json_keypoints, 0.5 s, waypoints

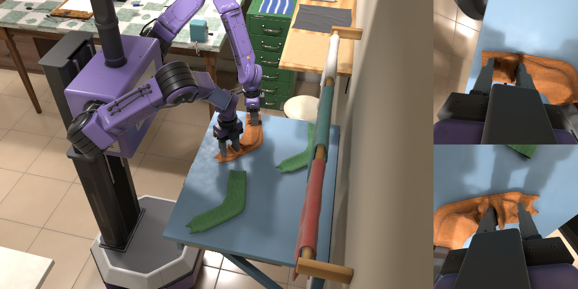R 385 72 801, 6 -5 -100, -68 -73 0, 42. L 441 264 802, 12 2 -99, 21 -98 0, 42. Base. Camera 648 -963 1865, -21 69 -70, 97 26 -3
{"right": {"points": [378.3, 77.9, 921.1, 406.0, 94.5, 801.5, 364.0, 49.5, 801.4]}, "left": {"points": [426.5, 261.6, 921.1, 446.9, 234.2, 802.0, 434.1, 294.5, 801.8]}, "base": [0.0, 0.0, 0.000]}

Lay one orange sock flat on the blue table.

{"right": {"points": [371.2, 70.9, 928.1, 401.5, 90.3, 808.4, 354.1, 39.5, 808.3]}, "left": {"points": [424.4, 271.4, 927.8, 445.6, 240.0, 808.7, 431.1, 308.2, 808.5]}}
